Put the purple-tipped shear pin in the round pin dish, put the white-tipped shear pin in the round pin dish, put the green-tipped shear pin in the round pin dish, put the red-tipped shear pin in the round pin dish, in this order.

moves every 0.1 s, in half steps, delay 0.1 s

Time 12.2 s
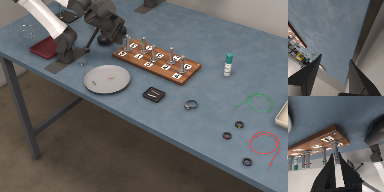C540 R464707584567561542444505582016 L558700665513577438579531554075

R516484496
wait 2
R522482500499504492500
R528478503
R535476506
R539472508499502492500
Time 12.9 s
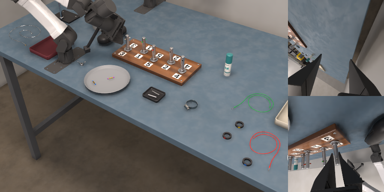C540 R465707585567561542444505583016 L558700665513577438579531554075

R539472508499502494500
R535474504499500492500
hold
hold
hold
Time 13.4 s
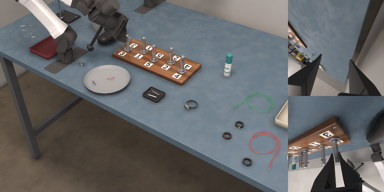C540 R468706586567561543443505582016 L558700665513577438579531554075

hold
R516482498499502494494
hold
hold
hold
R514484499499502494492
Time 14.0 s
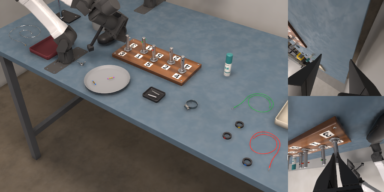C540 R469706586567561543443505582009 L558700665513577438579531554075

hold
R516484498497502494500
hold
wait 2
R494502499498500502508
R474518499499498510500
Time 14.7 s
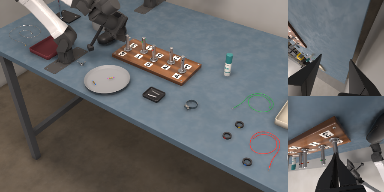C540 R468706587567561543443505582003 L558700665513577438579531554075

R463526494499498514500
R455532489498500516508
R446532486
R444534484498500518500
R446534484
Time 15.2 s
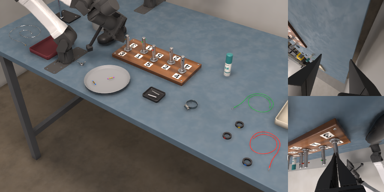C540 R467706585567561543443505582004 L558700665513577438579531554075

R448534485
R454532485500500516500
R458530484499502514500
R465526488
hold
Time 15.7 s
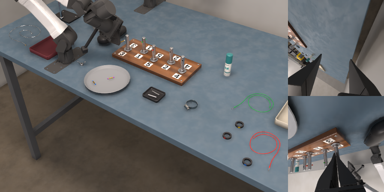C540 R462708582565565541444503583004 L558700665513577438579531554075

hold
hold
R481504494498492502500
R473498475492486503500
R465498433486488505500
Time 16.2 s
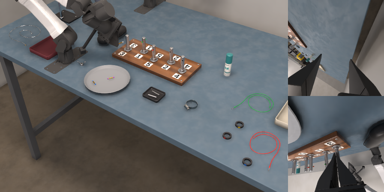C540 R461709581564566540445503583004 L558700665513577438579531554075

R460496392481494506500
R469492358479500506500
R479492339476506505500
R485502335478508504500
R491512334479512506500
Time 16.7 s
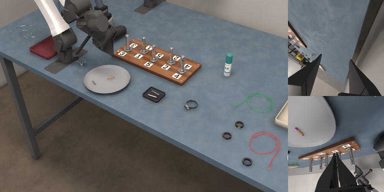C540 R456710560562573529451508587004 L558700665513577438579531554075

R496530333483514506500
R501546341487516507500
R499558377494514505500
R500562420498510502500
R497552456500504500500
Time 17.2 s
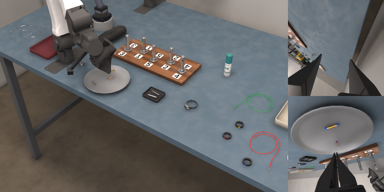C540 R454717536560577521460507591004 L558700665513577438579531554075

R498536482500502500500
hold
hold
hold
hold
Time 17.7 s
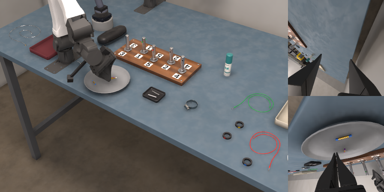C540 R453721533560577520461507592004 L558700665513577438579531554075

R498514500
R500518502500498500500
hold
R498518502
hold
hold
